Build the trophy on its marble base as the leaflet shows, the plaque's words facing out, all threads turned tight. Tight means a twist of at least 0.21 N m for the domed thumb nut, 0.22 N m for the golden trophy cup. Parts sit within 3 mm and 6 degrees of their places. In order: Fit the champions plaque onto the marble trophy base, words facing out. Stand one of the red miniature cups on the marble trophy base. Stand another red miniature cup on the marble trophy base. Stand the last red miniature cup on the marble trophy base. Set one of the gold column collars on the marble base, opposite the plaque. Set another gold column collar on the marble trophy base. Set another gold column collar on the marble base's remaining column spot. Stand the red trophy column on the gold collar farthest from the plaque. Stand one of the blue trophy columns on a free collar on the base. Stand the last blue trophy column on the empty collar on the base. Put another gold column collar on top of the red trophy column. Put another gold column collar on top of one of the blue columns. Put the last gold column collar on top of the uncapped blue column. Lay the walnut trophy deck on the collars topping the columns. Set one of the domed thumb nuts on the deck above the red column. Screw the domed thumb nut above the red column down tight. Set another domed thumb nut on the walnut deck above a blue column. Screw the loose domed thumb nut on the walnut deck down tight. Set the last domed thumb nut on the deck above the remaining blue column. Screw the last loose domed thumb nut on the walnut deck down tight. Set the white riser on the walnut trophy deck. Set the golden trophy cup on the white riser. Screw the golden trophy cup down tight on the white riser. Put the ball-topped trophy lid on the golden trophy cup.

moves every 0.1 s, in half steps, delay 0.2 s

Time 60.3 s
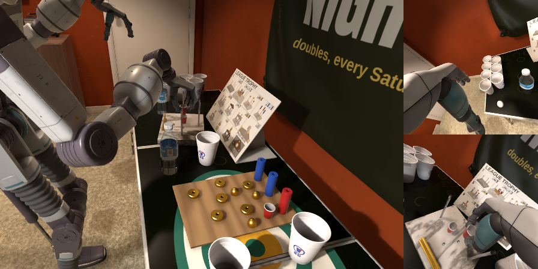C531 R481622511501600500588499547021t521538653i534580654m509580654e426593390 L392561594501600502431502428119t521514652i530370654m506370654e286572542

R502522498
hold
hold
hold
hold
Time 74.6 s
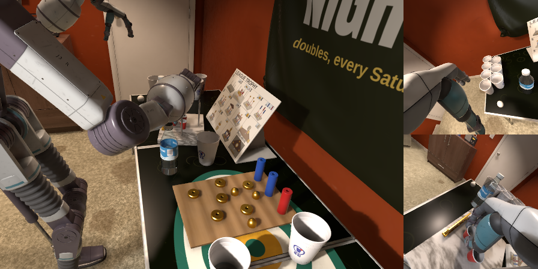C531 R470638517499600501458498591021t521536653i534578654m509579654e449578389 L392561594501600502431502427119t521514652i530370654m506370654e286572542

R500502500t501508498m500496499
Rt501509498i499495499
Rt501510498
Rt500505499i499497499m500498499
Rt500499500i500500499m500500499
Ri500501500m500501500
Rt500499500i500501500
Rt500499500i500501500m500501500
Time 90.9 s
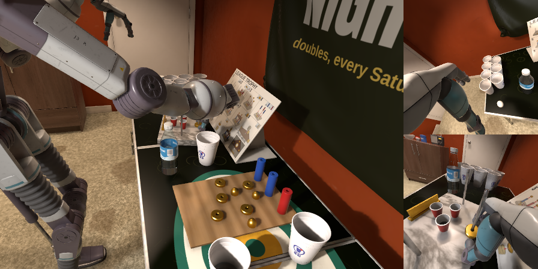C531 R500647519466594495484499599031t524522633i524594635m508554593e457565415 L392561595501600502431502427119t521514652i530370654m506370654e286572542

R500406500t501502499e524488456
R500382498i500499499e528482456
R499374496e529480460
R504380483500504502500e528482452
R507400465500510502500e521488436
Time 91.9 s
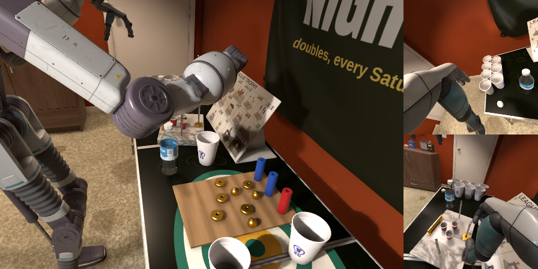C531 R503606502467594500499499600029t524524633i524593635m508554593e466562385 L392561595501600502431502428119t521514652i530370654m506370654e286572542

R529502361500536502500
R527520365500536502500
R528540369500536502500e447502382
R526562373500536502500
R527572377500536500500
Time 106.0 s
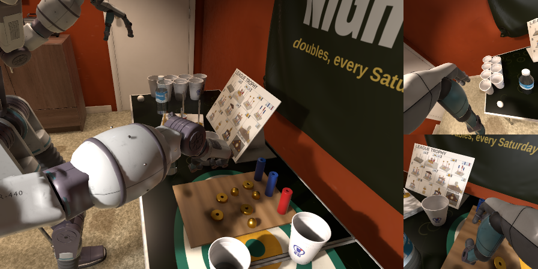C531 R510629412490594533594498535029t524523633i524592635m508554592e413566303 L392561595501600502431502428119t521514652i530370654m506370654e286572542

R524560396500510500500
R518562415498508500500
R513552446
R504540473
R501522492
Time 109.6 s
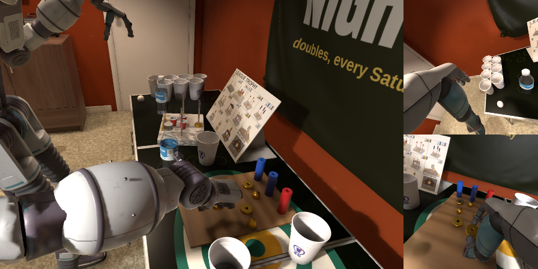C531 R515640389492594533596498527019t525531633i525585635m508555579e408558294 L392561594501600502431502427119t521514652i530370654m506370654e286572542

R467422608
R465424610e516540544
R465426608e523540551
R465424608e529542561
R465430610e532546570
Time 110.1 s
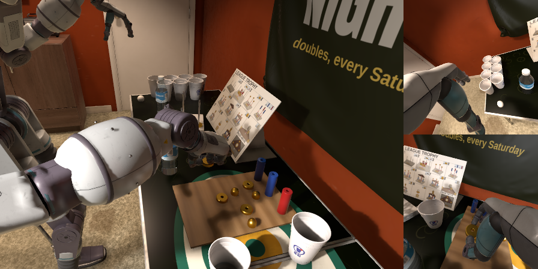C531 R506619415492594533596498527019t525531633i525585635m508555579e409566302 L392561595501600502431502427119t521514652i530370654m506370654e286572542

R464440614e534548582
R462456618e532552595
R461470625e529554603
R459486627
R460490629
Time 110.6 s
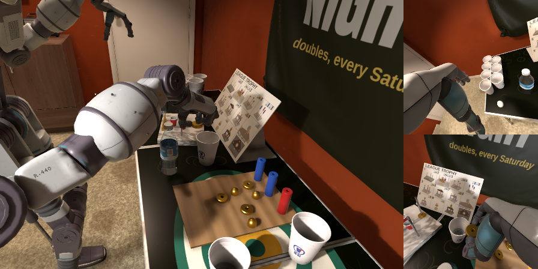C531 R497602444493594533596498527019t525531633i525585635m508555579e417579322 L392561594501600502431502427119t521514652i530370654m506370654e286572542

R460490629
R458492629
R460496619e507526608
R466504602e504518588
R476512572
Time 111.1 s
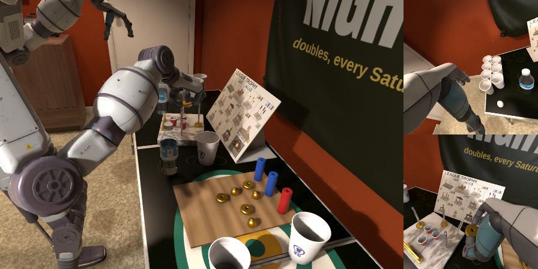C531 R486599478492594533596499527019t525531633i525585635m508555579e421591354 L392561595501600502431502427119t521514652i530370654m506370654e286572542

R487516538
R496510515
R500506502502500500500
hold
R500500500
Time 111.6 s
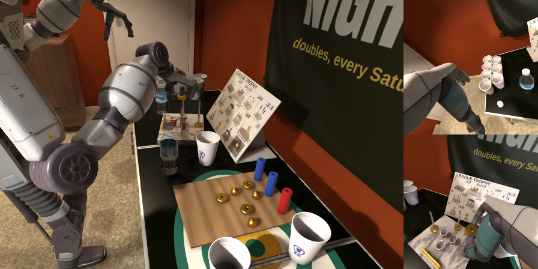C531 R480602494492594533596499527019t525531633i525585635m508555579e421594368 L392561595501600502431502427119t521514652i530370654m506370654e286572542

hold
R500508500
R500524500
R500536500
R500540500
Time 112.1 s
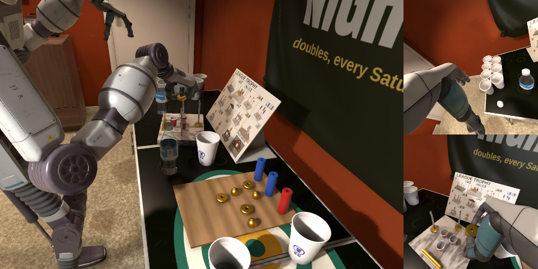C531 R480602494492594533596498527019t525531633i525585635m508555579e421594368 L392561595501600502431502427119t521514652i530370654m506370654e286572542

R500534500
R498526500
R500516500500500500500
R502512500
R504508499
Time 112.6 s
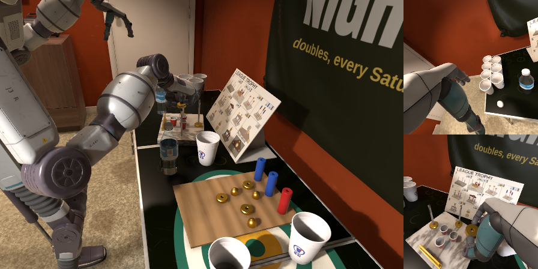C531 R480611494492594533596498527019t525531633i525585635m508555579e417595366 L392561595501600502431502427119t521514652i530370654m506370654e286572542

R504506499
R502506500
R500506500
R498506500
hold
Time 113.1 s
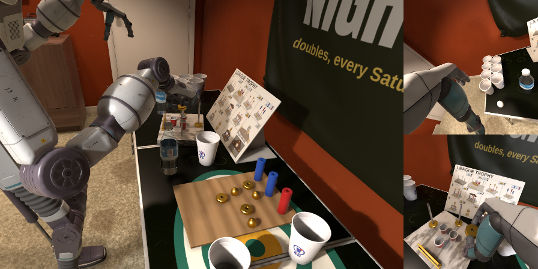C531 R481613494492594533596499527019t525531633i526585635m508555579e417596366 L392561595501600502431502427119t521514652i530370654m506370654e286572542

hold
hold
R500512500e505498495
R500526500e499500494
R500552500e489504493
R500570500500500500500
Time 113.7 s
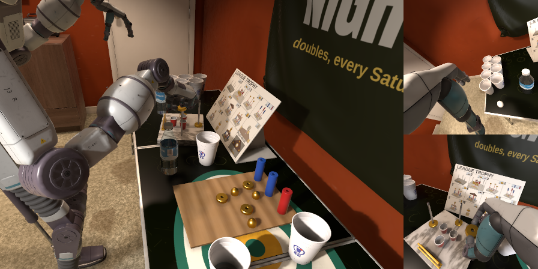C531 R481615494492594533596498527019t525531633i525585635m508555579e417596366 L392561595501600502431502427119t521514652i530370654m506370654e286572542

R500588498
R502590500
R500590500
R500584500e484504500
R500562500
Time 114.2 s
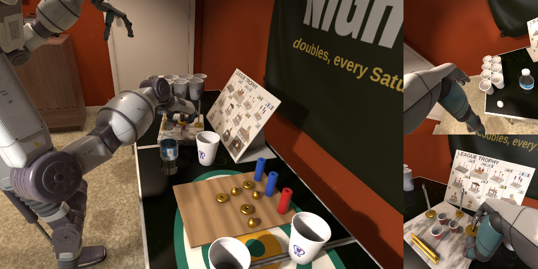C531 R481633494492594533596499528019t525531633i525585635m508555579e412597364 L392561595501600502431502427119t521514652i530370654m506370654e286572542

R500536500t500504498i500495498
R500516500t500502500i500498500
R500506500t500499500i500501500
hold
Rt500499500i500501500
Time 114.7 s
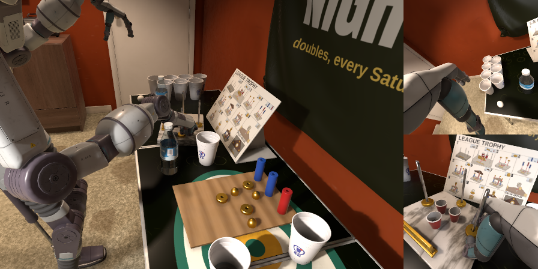C531 R481647494492594533596499528019t525531633i525585635m508555579e409598365 L392561594501600502431502428119t521514652i530370654m506370654e286572542

Rt500498500i500501500
Rt500496501i500503500
Rt499493501i499506500m500499504
Rt499492501i499507500m500500507
Rm500500507
Rt499494501m500500508
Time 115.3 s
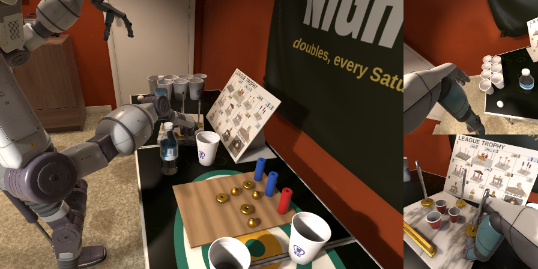C531 R481647494492594533596499528025t525527633i525590635m508555581e409598365 L392561595501600502431502427119t521514652i530370654m506370654e286572542

Rm500500507
Rt498497501
Ri500499500
Rm500500501
R498500498t498499501
R498486498i500499500
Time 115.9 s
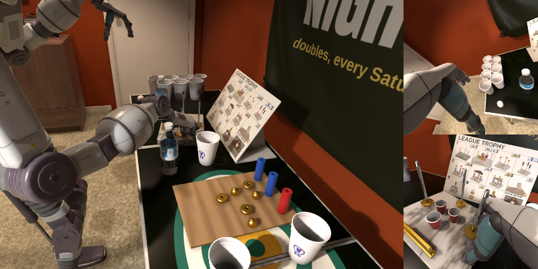C531 R481647494492594533596499527031t525522633i524593635m508555592e409598365 L392561595501600502431502427119t521514652i530370654m506370654e286572542

R498468500
R500456500t500502500
R500456500t501503499
R500472500
hold
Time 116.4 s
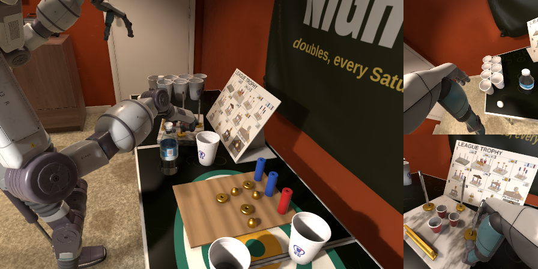C531 R481641494492594533596499527030t523522634i524592635m508555593e409598364 L392561595501600502431502427119t521514652i530370654m506370654e286572542

hold
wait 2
Rt501498504i500504506m500500505
Rt501488515i502516517m499502525
Rt502475520i506529519m498527551
Rt498469514i508530511m500566554
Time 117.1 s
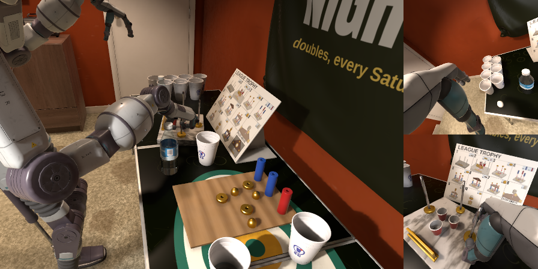C531 R481638494492594533596499528029t524524634i524593636m508554594e410598364 L392561595501600502431502427119t521514652i530370654m506370654e286572542

Rt499474505i506516503m501565536
Rt496485499i504505500m502545511
Ri502503499m502522500
hold
Ri501503499
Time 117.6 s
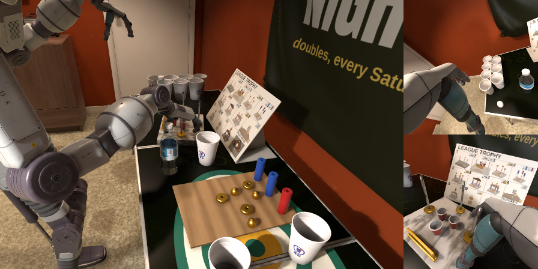C531 R481638494492594533596499528114t523488653i532627654m508619655e410598364 L392561595501600502431502427119t521514652i530370654m506370654e286572542

hold
hold
R500480500
R502458498e518494495
R512432486498500500500
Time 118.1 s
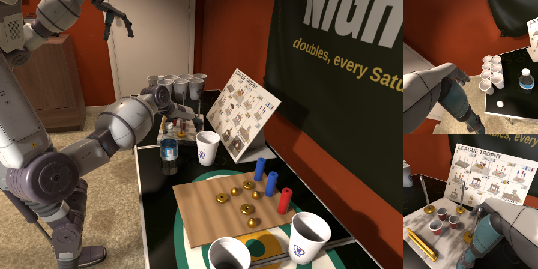C531 R480638494492594533596499527119t521486652i534630653m509630654e410598364 L392561595501600502431502427119t521514652i530370654m506370654e286572542

R524424470496500501500t500506501i500495501m500498500
R545426447496498499500t500509501i500491501m500494500
R562440427494498499500t500512501i500489501m500491500
R576452412492500499500t500511500i500489500m500489500e554462440
R580458408490500499500t500511500i500490500m500489500
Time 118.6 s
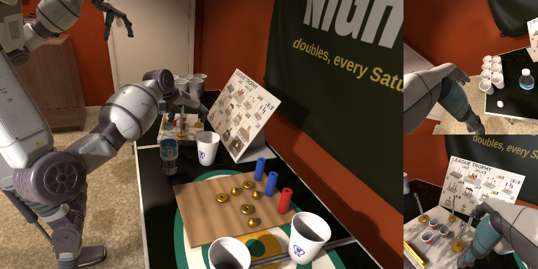C531 R487621486493595531596498528110t522493653i534623655m509626654e417595360 L392561595501600502431502427119t521514652i530370654m506370654e286572542

R581460404490498497500t500511500i500490500m500489500
R581462404492498497500t500511500i500489500m500489500
R581462404492500497500t500512500i500489500m500489500
R581462404490500497500t500512500i500489500m500489500e540448442
R581468404490500497500t500510500i500489500m500489500e538448442
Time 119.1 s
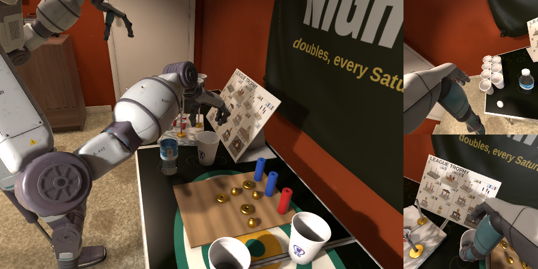C531 R509610461495597523596499529076t522510653i534606655m509609654e429584344 L392561595501600502431502428119t521514652i530370654m506370654e286572542

R583476403492500497500t500509500i500489500m500489500e531450445
R581498404492498497500t500507500i500495500m500490500
R587506401491498495500t500501500i500496500m500495500
R585522399490500497500t500502500m500497500
R585526399492500497500t500500499i500497500
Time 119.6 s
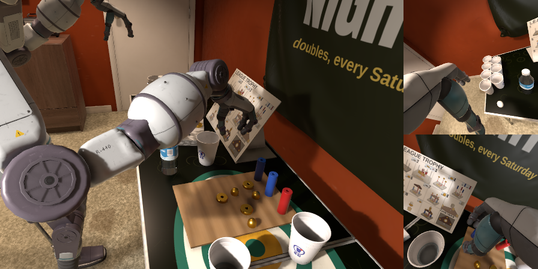C531 R531604436497599515595498530047t522524653i534592655m509592654e438571330 L392561595501600502431502427119t521514652i530370654m506370654e286572542

R585524401491500495500t500505499i500496499m500497499
R585528399491500495500t500501500i500501500m500499500
R585528401491500495500t500503500i500499500m500499500
R583528401491500495500t500499501i500502501m500501501
R571534415492500497500i500501500
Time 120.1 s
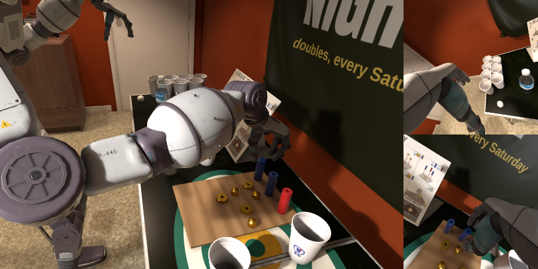C531 R553611409499600507595499531042t522527653i534589654m509590654e442563322 L392561595501600502431502427119t521514652i530370654m506370654e286572542

R557542433493500497500e516486502
R535542461495500497500
R516534482
R503518495
R500506500
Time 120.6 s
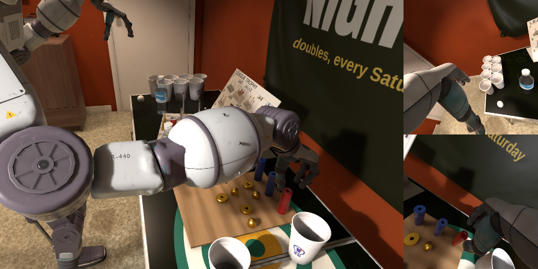C531 R568621391501600501595498531044t521526653i534590654m509591655e446559322 L392561594501600502431502428119t521514652i530370654m506370654e286572542

hold
hold
R499508506
R497516510
R495532511
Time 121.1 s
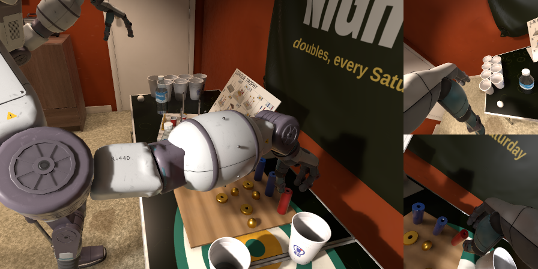C531 R569622391502600501595498531044t521526653i534590654m509591655e446559322 L392561595501600502431502428119t521514652i530370654m506370654e286572542

R497540508
R497536505
R498522502
R500510500
hold
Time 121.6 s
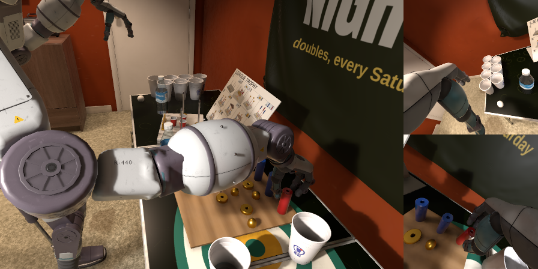C531 R568630393502600501595498531044t521526653i534590654m509591655e445562325 L392561595501600502431502427119t521514652i530370654m506370654e286572542

R500500500
Rt500502500i500499500m500498500
Rt500506500i500495500m500494500
Rt500509500i500492500m500491500
Rt500511500i500489500m500489500
Rt500510500i500489500m500494500
Rt500504500i500495500m500494500
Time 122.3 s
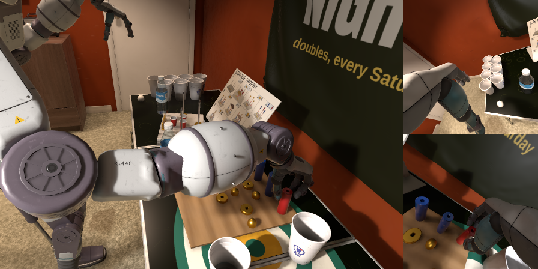C531 R568631393502600501595498531034t522531653i534586655m509585655e445563326 L392561595501600502431502427119t521514652i530370654m506370654e286572542

Rt500500499i500500499m500498499
Rt501509497i499497499m500494498
R500502500t502518494i499492497m499492496
Rt502524492i498489497m499489495
hold
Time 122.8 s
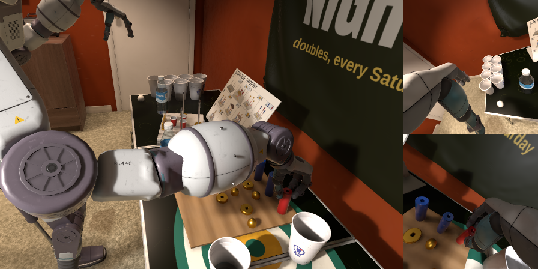C531 R568631393502600501595498531022t522536653i534579654m509579655e445563326 L392561595501600502431502427119t521514652i530370654m506370654e286572542

Rt502522493
hold
hold
R500492500
R500478500
R500452500
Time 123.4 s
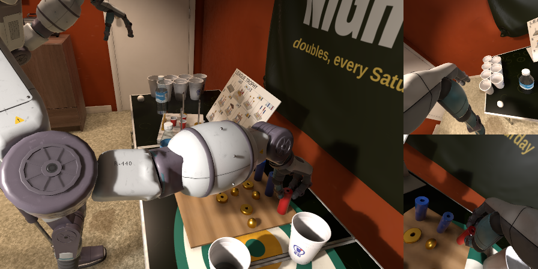C531 R568631393502600501595498531020t522538653i533579654m509578654e445563326 L392561595501600502431502427119t521514652i530370654m506370654e286572542

R498426500
R497400507
R490390518
R474406548500498502500
R458430577
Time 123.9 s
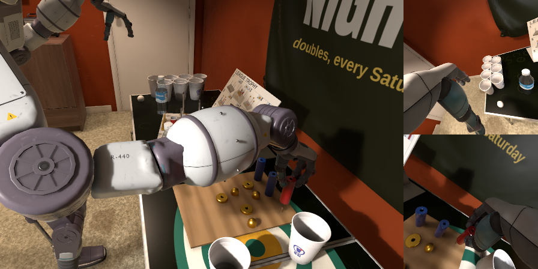C531 R567617394502600501595498531020t522538653i533579654m509578654e446559322 L392561594501600502431502427119t521514652i530370654m506370654e286572542

R444456605498496502500e514510524
R438466618e513516537
R433474625500496500500e513524549
R433474625500496500500e514526557
R433478625500496502500
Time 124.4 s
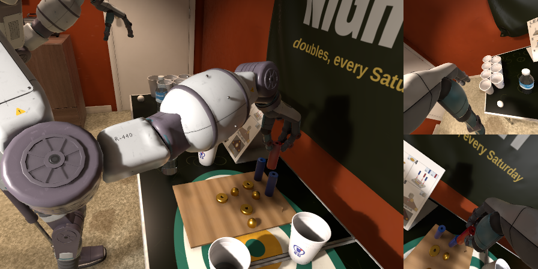C531 R556600414502600500594498533020t522538653i533579654m509578654e449559325 L392561594501600502431502427119t521514652i530370654m506370654e286572542

R433476625500496502500
R435472624500496500500
R433476625500496500500
R433476625500496500500e518518584
R433476625500496502500e519514588
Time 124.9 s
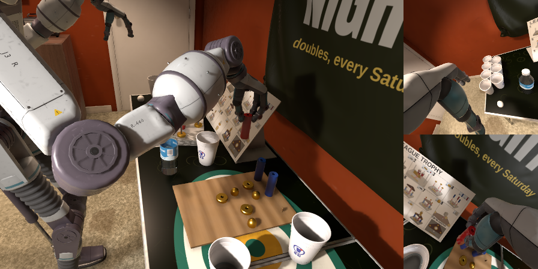C531 R538593447502600501593498536020t522538653i533579654m509578654e452566343 L392561594501600502431502427119t521514652i530370654m506370654e286572542

R433474625500496502500t501521494i499489497e517512594
R433476625500496502500e514514601
R433474625500496500500e511510604
R433474623500496500500e509504606
R433474623500496500500e505500608
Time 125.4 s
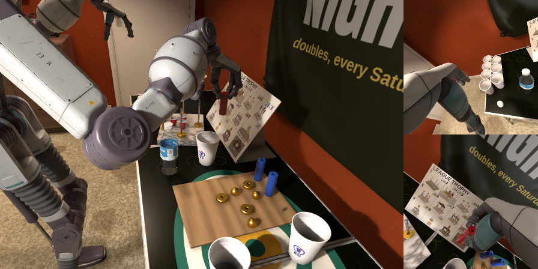C531 R520586479501600501592498539019t522538653i534578654m509578654e457570367 L392561594501600502431502427119t521514652i530370654m506370654e286572542

R434478620500496500500e501498609
R440484607e496496598
R452492588e493496578
R469506555500498500500
R486512526
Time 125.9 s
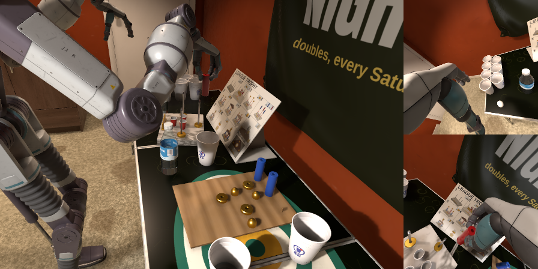C531 R503580511501600501591499541019t521538653i534578654m509578654e457570395 L392561595501600502431502427119t521514652i530370654m506370654e286572542

R497508508
hold
R500500498502500500500
hold
R500502500
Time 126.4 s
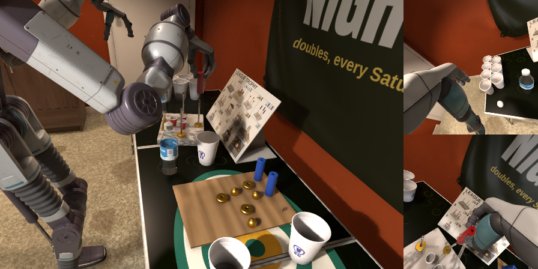C531 R499582519501600500591499542019t521538653i534578654m509578654e456571401 L392561594501600502431502427119t521514652i530370654m506370654e286572542

R500514500
R498526498502500500500
R498532498
R500530498
R500524500
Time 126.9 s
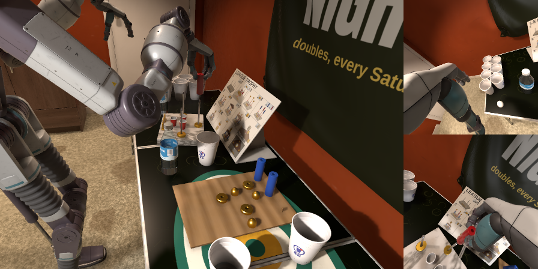C531 R499585518501600501591498542019t521538653i534578654m509578654e455572400 L392561595501600502431502427119t521514652i530370654m506370654e286572542

R500518500
R500512500
R502508500
R502506500
R502504500
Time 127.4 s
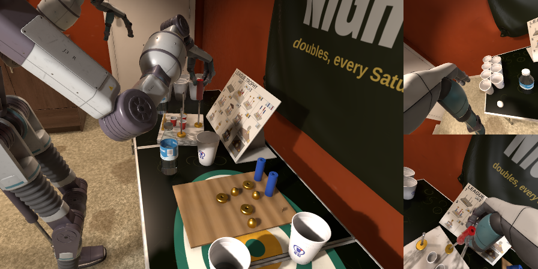C531 R499591518502600502591498542019t521538653i534578654m509578654e453574399 L392561595501600502431502427119t521514652i530370654m506370654e286572542

R500506500
R500506500
R500504500
hold
hold
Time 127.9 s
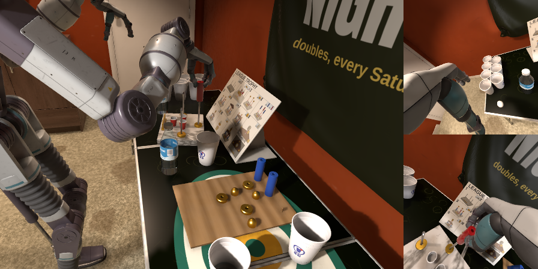C531 R499592518502600502591498542019t521538653i534578654m509578654e452575398 L392561595501600502431502427119t521514652i530370654m506370654e286572542

hold
R500508500
R500522500
R498544500e491510491
R498564500e486514488
R500596498e476524485
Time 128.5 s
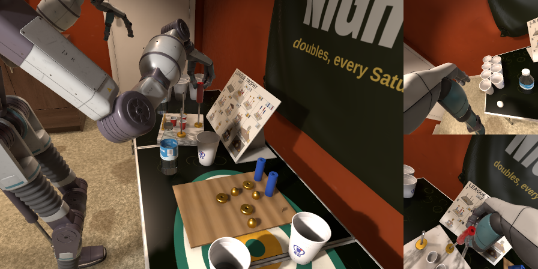C531 R499594518502600502591498542019t521538653i534578654m509578654e451575398 L392561595501600502431502427119t521514652i530370654m506370654e286572542

R502588500e476522487
R502582500e476518489
R500578500e479516493
R500556500
R500534500t502517495i498492498m500493498
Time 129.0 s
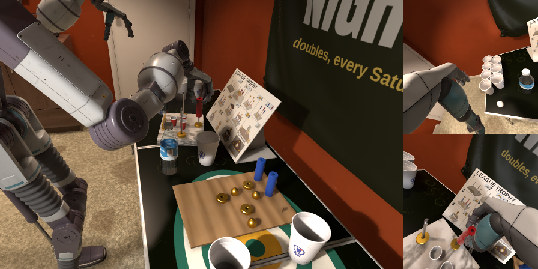C531 R499615518501600502591498542019t521538653i534578654m509578654e446580395 L392561595501600502431502427119t521514652i530370654m506370654e286572542

Rt501506498i499497499m500498499
R500504500t500499500i500501500m500501500
hold
Ri500501500m500501500
Rt500499500i500501500m500501500
